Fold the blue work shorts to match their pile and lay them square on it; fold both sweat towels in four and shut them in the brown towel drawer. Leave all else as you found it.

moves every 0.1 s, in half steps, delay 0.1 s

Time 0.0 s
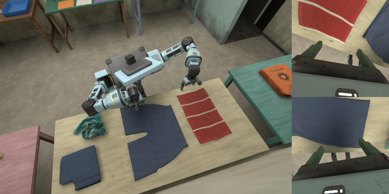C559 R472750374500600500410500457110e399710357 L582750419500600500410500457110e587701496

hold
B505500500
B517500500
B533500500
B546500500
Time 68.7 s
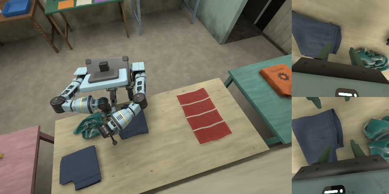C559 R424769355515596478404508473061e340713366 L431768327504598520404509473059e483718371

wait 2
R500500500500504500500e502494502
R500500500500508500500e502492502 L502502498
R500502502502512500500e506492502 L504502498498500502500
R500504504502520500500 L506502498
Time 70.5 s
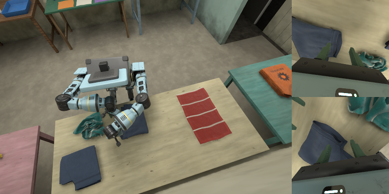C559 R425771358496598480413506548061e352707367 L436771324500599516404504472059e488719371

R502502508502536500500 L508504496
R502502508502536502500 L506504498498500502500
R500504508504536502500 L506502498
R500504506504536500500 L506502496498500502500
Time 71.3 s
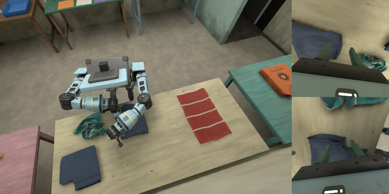C559 R426772361486598489451502587061e358705368 L438772322497599514404501472059e492720371

R502504506502536500500 L504502496498500502500
R502502504498536498500 L504502496498500502503
R502502504496536496500 L504502498498500502500
R502502504496536494500 L504502498
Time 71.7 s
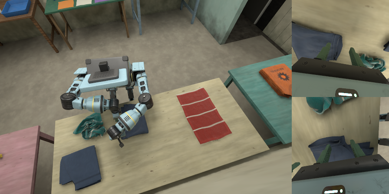C559 R426773363484599495477501597061e360705368 L439773321496599513404499472062e494720371

R504502504494536494500 L504502496500500502500
R504502502494536494503 L506502496500500504500
R504502504494536494500 L506502498498500504500
R502502504494534494500 L504502498498500502503
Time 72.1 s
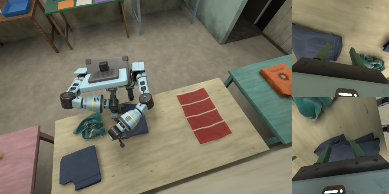C559 R427773363487599495504506600064e360703369 L440773321494599512404497472062e495721371

R502502504494534494500 L502502498498500502500
R504502502494536494500 L502502498
R504502502492536495500e496506496 L504502498500498504500
R502502502492536495503e493518490 L504502498498498504500
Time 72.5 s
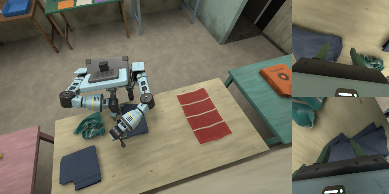C559 R428774364490599493534511593064e359702369 L441774320492599511404495472065e497721372

R502502502494536494500 L504502498
R502502502494534494500 L504502498498500502503
R502500504494534494500 L504502498
R502502504494536494500e500500500 L502502498500500504503
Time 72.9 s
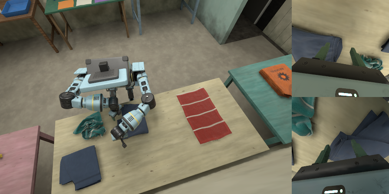C559 R428774365492599490558513580067e359702369 L442774320489599510404493471068e499722372

R502502502494536494500 L502502498
R502502500494536494503 L502502498498500502500
R502500502494536494500e502504498 L502502498498500502500
R502500502494534494500e500514492 L504500498498500504500
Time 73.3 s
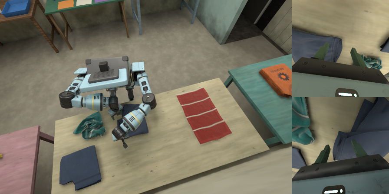C559 R429774365493599487578514561070e359702369 L443775319487599509405490472069e500722372

R502502500494534494500
R502502500494534494500 L502502498500500502503
R502500502496528496500 L500502500500500502500
R500500502496522496500
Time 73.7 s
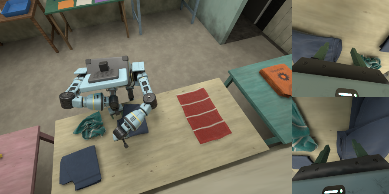C559 R429775365493599484591513538070e359702369 L443775319485599509405488472072e501723372

R500500500498516498500 L502500498
R500500500498510498500 L502500498498500500500
hold
hold
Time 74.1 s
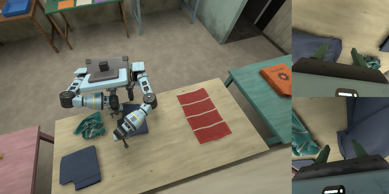C559 R429775365493598483595512529070e359702369 L443775319485599508405488472072e502723372

L500500500
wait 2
B499503500
B496508500
R502500500 B494513499
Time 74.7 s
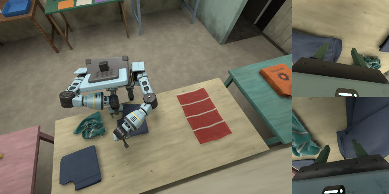C559 R430775366493598483595511529070e361702370 L444775319485599508405488472072e503723373

B491519499
B489524499
B487527499
B485530499
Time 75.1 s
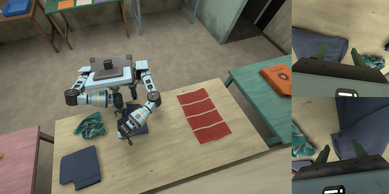C559 R440775371493598483595512528070e370702375 L454775324485599508405488472072e512723378

B484533499
B483535499
B483537499
B483537499
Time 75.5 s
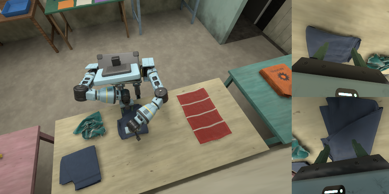C559 R454775379493598483595512528070e384702384 L468775333485599508405488472072e527723386

B484535499
B484533499
B485531499
B487527499
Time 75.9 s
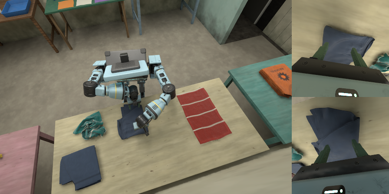C559 R468775387493598483595512528070e398702392 L482775340485599508405488473072e541723393

B489523500
B491519500
B494514499
B496508499
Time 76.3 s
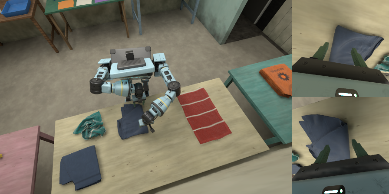C559 R476775392493598483595512528070e406702396 L490775345485599508405487473072e549723398

hold
hold
hold
hold
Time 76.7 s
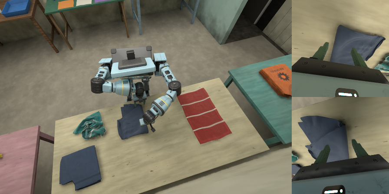C559 R476775392493598483595512527070e407702397 L490775345485599508405488473072e549723398

hold
hold
hold
R500504500 L500504500
R500510500 L500510500500500500497
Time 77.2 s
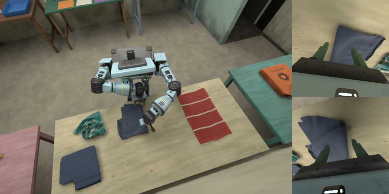C559 R477775392493598483595512527070e407702397 L490775345485599508405488473072e549723398

R498520500 L498520500
R498530500500500502497 L496530498500500500496
R498540500 L494542498500500502500
R498546500500500502497 L494550498500500502497
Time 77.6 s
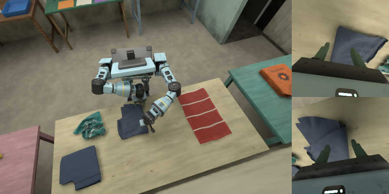C559 R476781392492598483595512527067e408705395 L489781345485598508405487473067e550726397

R498550500 L496552498
R498550500 L494550498
R496544498 L494542498500500502500e498516498
R498534500498500502500 L496534498
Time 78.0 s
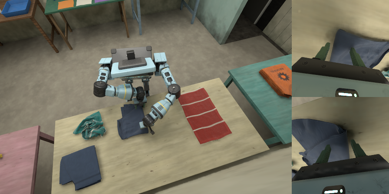C559 R476791392491598483595513527064e410709394 L488791345484598508405487473064e549731397

R500522500 L498522500
R500512500500500500497 L498514500500500500497
R498506500 L500506500
R498502500 L500502500
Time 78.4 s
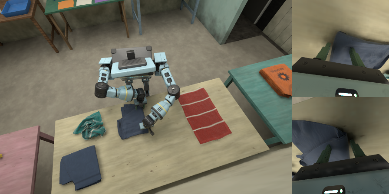C559 R476795392491598483595514527061e411711393 L488796345483598508405486473061e549733396

hold
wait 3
L500502500
R500504500 L498504500
R500506500 L498506500
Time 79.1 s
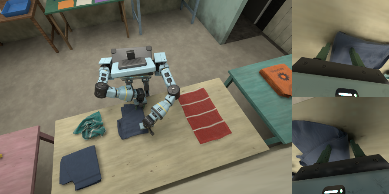C559 R475795392491598483595514527061e411711393 L488796345483598508405486473061e549733396

R500506500 L500506500
R500506500 L500506500
R500506500 L500508500
R498506500 L498508498
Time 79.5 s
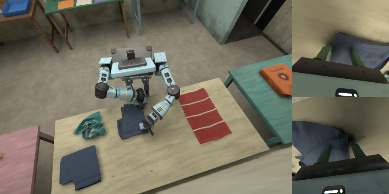C559 R475796392491598483595514527061e411712392 L488797344483598508405486473061e549734396

R498506500
hold
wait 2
L498506500
R498506498502500502495 L498508498500500500495
